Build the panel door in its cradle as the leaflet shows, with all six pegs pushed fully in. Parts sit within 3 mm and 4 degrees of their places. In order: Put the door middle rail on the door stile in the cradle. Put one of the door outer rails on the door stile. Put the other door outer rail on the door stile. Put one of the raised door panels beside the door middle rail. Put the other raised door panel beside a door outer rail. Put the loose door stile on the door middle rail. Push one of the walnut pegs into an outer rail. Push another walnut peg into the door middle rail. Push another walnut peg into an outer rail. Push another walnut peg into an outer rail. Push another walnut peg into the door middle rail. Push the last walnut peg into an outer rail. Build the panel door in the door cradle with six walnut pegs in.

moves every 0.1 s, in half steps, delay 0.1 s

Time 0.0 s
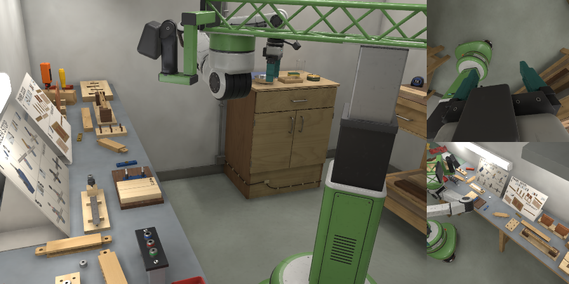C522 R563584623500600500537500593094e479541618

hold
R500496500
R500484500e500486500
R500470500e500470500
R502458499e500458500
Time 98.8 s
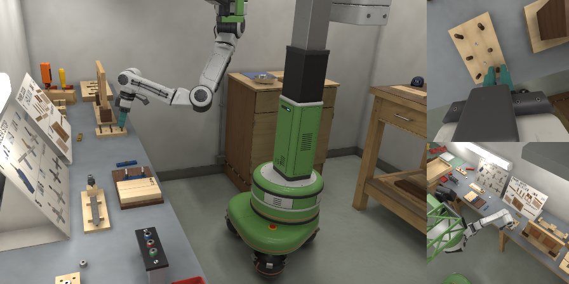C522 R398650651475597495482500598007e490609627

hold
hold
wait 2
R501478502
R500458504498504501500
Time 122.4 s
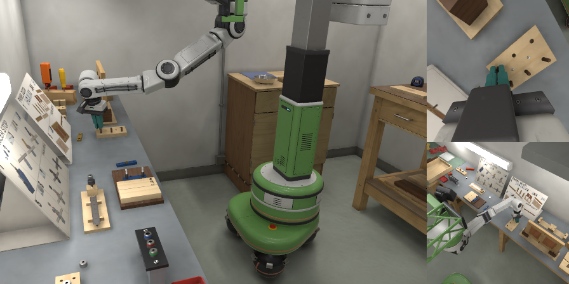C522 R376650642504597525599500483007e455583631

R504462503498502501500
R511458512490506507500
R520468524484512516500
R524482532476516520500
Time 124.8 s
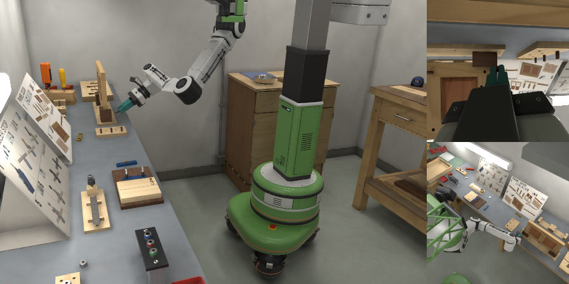C522 R390641677423552464549513414007e477599625

R489494526473516521500
R486494524475514521500
R480496518478512519500
R473498508484510513500
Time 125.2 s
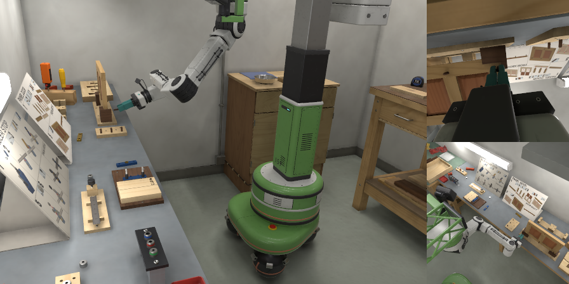C522 R388640682412533465538504408007e472598627

R470498500490506507500
R481498499
hold
hold
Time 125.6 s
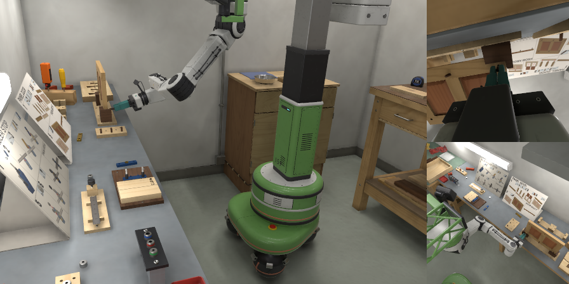C522 R383639683409526467535500406007e469597629

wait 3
R502500499
hold
hold
R500500500
hold
hold
R494498497
R486498496
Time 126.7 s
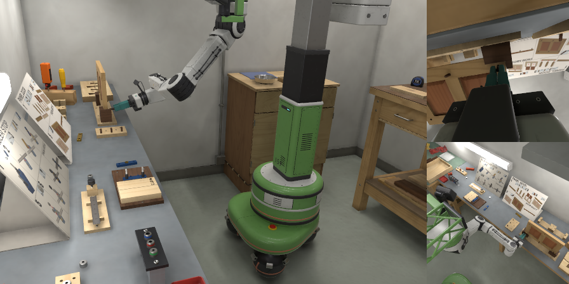C522 R383640683410526466535500406007e469596629

R485498494
R488498495
R488500495
R486500496
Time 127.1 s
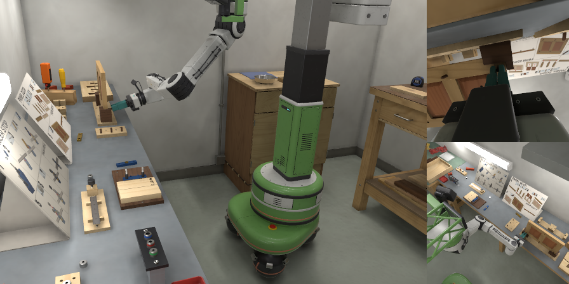C522 R380639682409526467535500406007e468596629

R486500496
R488498495
R491498496
R495500498
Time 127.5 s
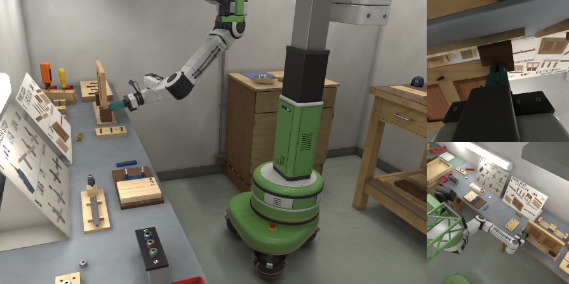C522 R377639681409526467535500406007e467595629

hold
hold
R499500498500500500510
hold
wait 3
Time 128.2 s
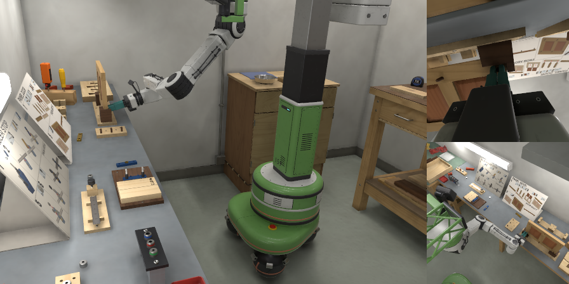C522 R377639680410526466535500406014e467595629

hold
hold
hold
R520496507
R539494513502500499500
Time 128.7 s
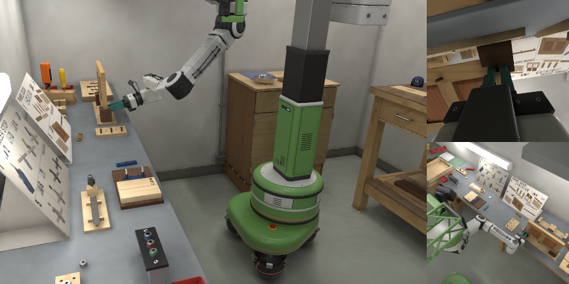C522 R378639681410526466535500406017e468595629

R547492507507498492500
R545494491514492483505
R532498476520488478500
R520502466522488474500
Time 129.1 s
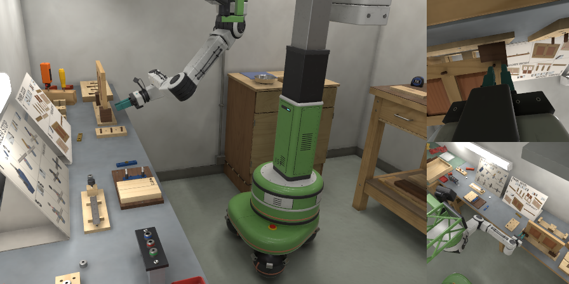C522 R387638680413536466538503408017e471596626

R510502460524488473500
R510502460523488472500
R511502462523488472500
R511502462524488473500
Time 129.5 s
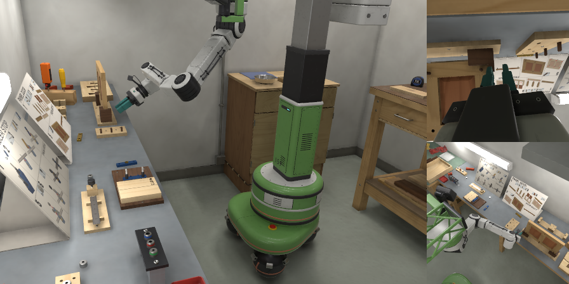C522 R390639671428560467549510413022e476594619

R511502462526486472500
R512500464525486471500e516498487
R512500464523488472500
R512500464524488473500
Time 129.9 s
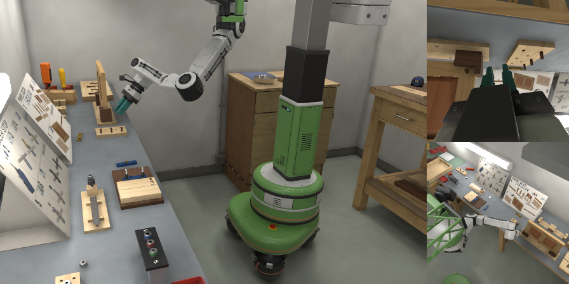C522 R392639665443577472558514420022e479593617

R512500464524488473500
R513498466523488472500
R513498466523488472500
R513498466523486472500
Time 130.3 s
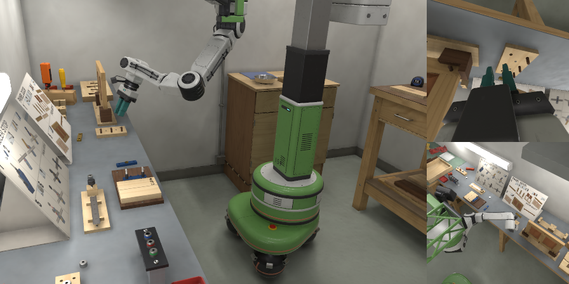C522 R394639657462591482568514428022e481592614

R512498464524486473500
R513496466524488473500
R513496466523488472500
R514496467523488472500
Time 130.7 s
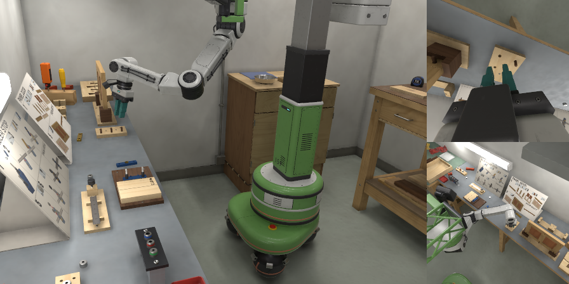C522 R397639649485599498578510438022e480589613

R514496467524488473500
R514496467524488473500
R511500469522488474500
R511506474519490476500
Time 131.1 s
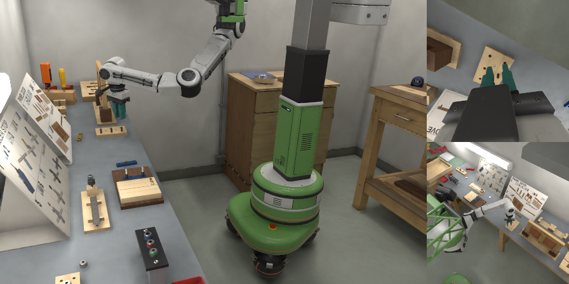C522 R400638642505599515584504447022e477587613

R507516480514492483500
R505524488509496491500
R502518495503498496500
R502506499
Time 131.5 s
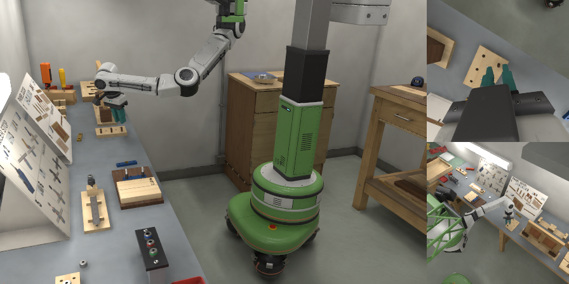C522 R401642639513597522587500450022e476587614

R500500500500500500500
hold
hold
R500516500
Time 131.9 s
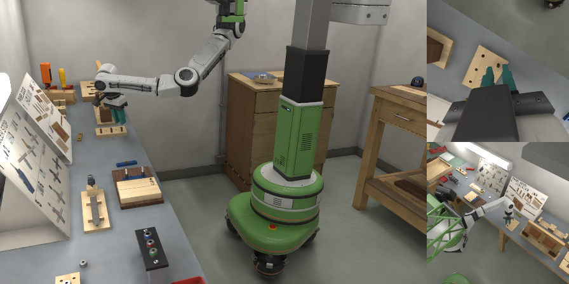C522 R401642639513597523587500450022e476588614

R500534500
R501540502
R500532500
R500518500
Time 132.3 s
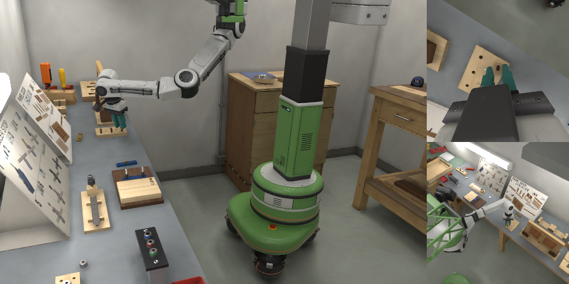C522 R401648639513597523587500450022e476589616

hold
hold
R500500500500500500478
hold
hold
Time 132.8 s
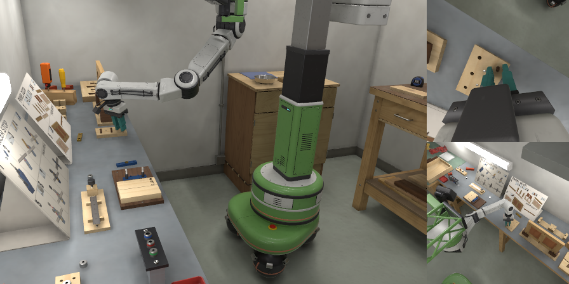C522 R401650639513597523587500450022e476590616

hold
hold
hold
hold
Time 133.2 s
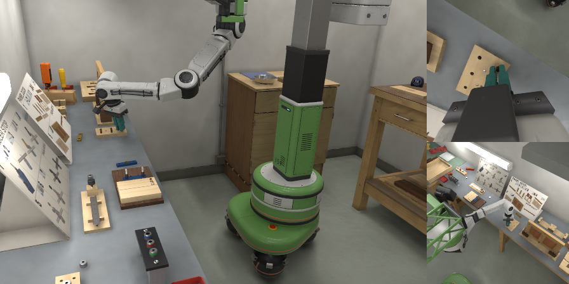C522 R401650639513597523587500450007e476590616

hold
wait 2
R501478502
R499456507498500501500
R494442526491504509500
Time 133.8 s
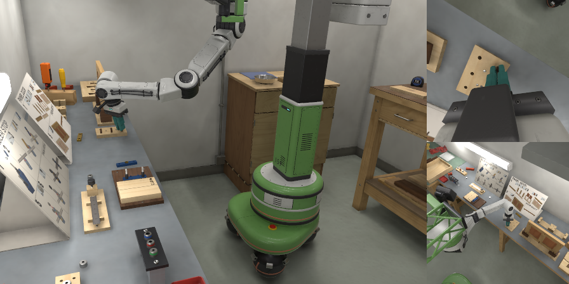C522 R401649639513597523587500450006e476590616

R487442552484508518500
R482446571481512524500
R479454579479512528500e485490501
R477460583477512528500e476488506
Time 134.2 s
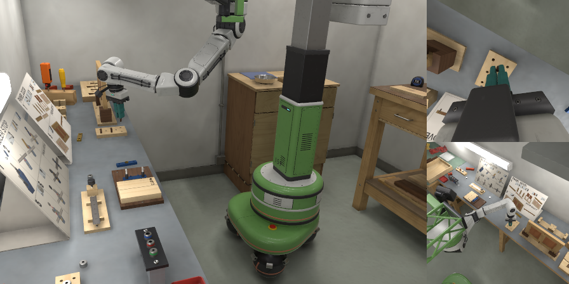C522 R399637648502599513584505445006e475589615

R475462584479514528500
R473462585479514528500
R473464585477512528500
R472466588477512528500
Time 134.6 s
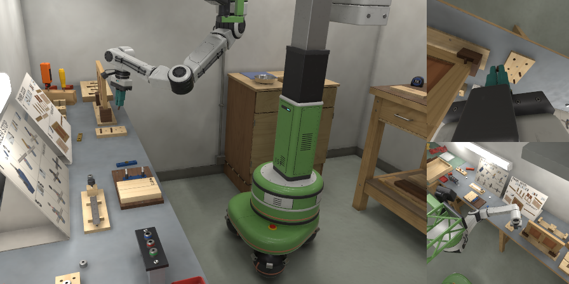C522 R393628668479598495575513435006e466585619

R471466586477512528500
R470466587477512528500
R470466587476512527500
R468468588476512527500
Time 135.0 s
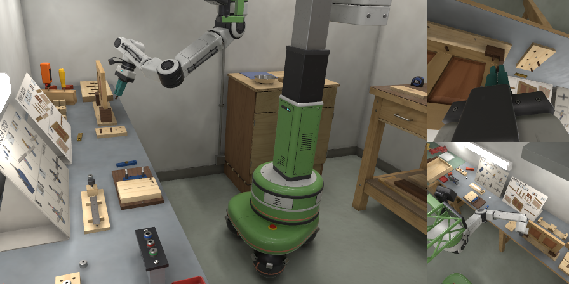C522 R388622684461591483567516428006e457581626

R468468588477512528500
R468470588477514528500
R467468591477514528500
R465468592475512529500
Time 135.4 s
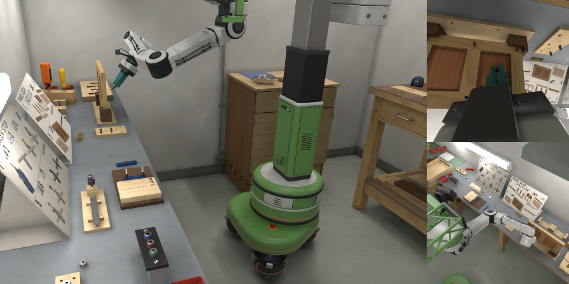C522 R380614705440575473556515418006e441573645

R465470592475512529500
R465472592476512527500
R465470592476512527500
R466472593477512528500
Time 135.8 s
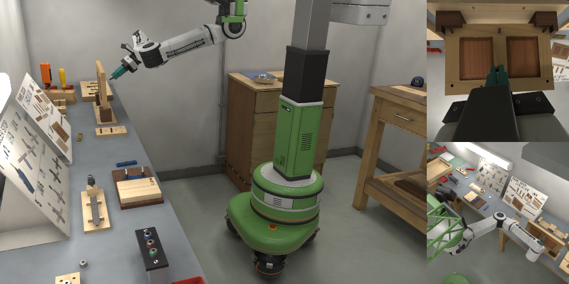C522 R373608725424555467546510412006e433567665

R465472592477512528500
R462474584478512526500
R458476573480510522500
R459484547486508517500
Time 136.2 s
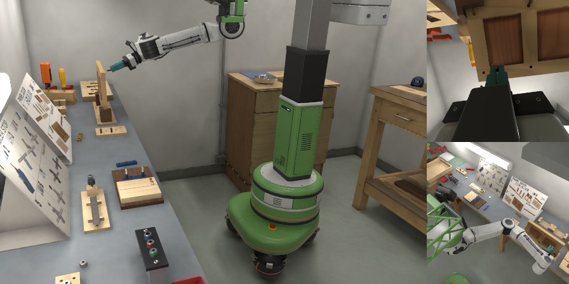C522 R365602744412533466537503407006e432563685

R464490522491504509500
R478496505
R492500502498502501500
hold
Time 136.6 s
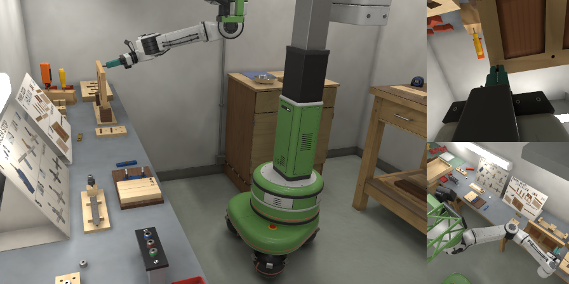C522 R359600749409526466535500406006e432562690

hold
hold
R495498496503498496500
R487496493503498494500
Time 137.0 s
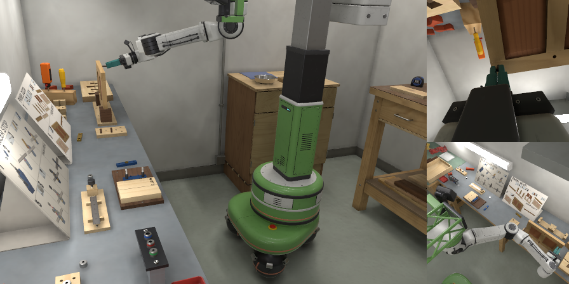C522 R359601749409525467534500406006e432562689

R483496493
R484498495
R485500494
R485500494
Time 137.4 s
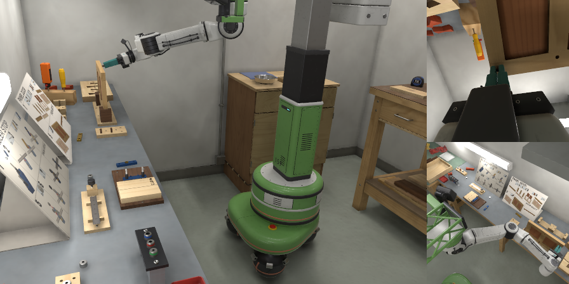C522 R356600748410529466535500406006e431562689

R485500494
R485500494
R485500494501500497500
R485500492
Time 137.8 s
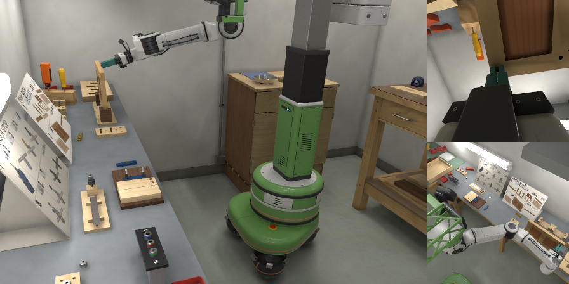C522 R353600746410528467535500406007e431561689

R487500493
R491500496
R499500498
R505502502499500503500
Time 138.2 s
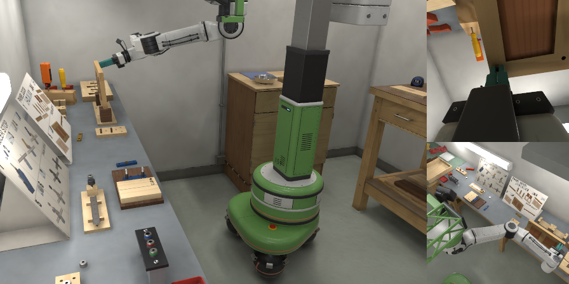C522 R350600746410530467535500406007e431561689

R508502502498500505500
R511502503497500504500
R508502502
R504500503500500500500
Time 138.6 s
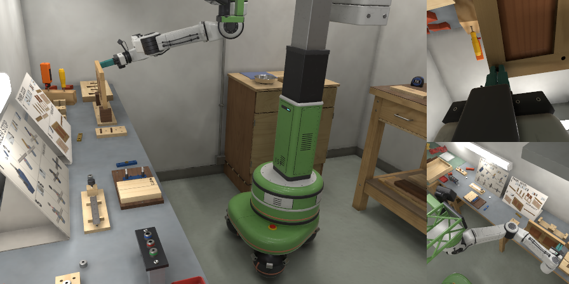C522 R352600746410527467535500406007e431562689

hold
R500500500
hold
R500500500500500500510
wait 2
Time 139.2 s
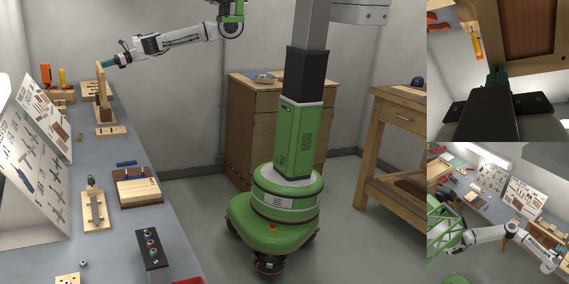C522 R352600746410526466535500406007e432562689

hold
hold
hold
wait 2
R520496507
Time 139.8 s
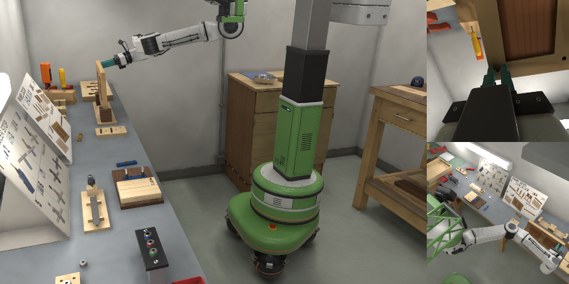C522 R352600746410527466535500406017e432562689

R541494509502500499500
R558500489508496493500e498502471
R564508459517494486505e497506440
R560516431526492481500e501512413
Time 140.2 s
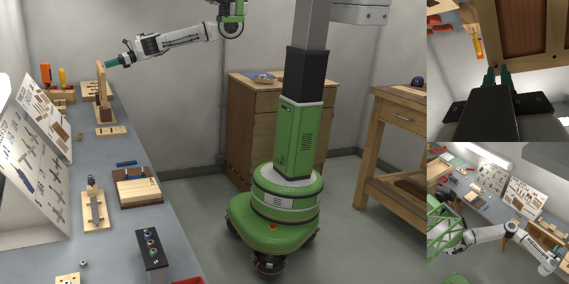C522 R361600745411531466536503407017e431562682

R552522415530490479500e511526399
R545526407531488477500e520530394
R543526406530488475500
R541526407530488475500
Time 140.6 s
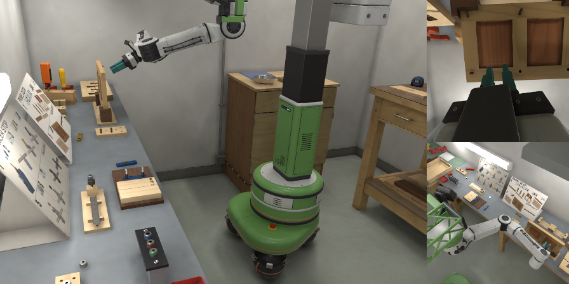C522 R372605728420551469544516411022e434568660

R538528407530488475500
R535528406529488473500
R534528407527488474500
R532530408527490474500
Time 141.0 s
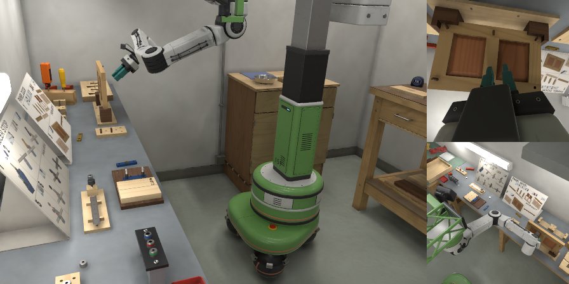C522 R380611708433571476554524420022e445575640

R529530407526490472500
R526530406525490471500
R525530407525488471500
R523532408525488471500
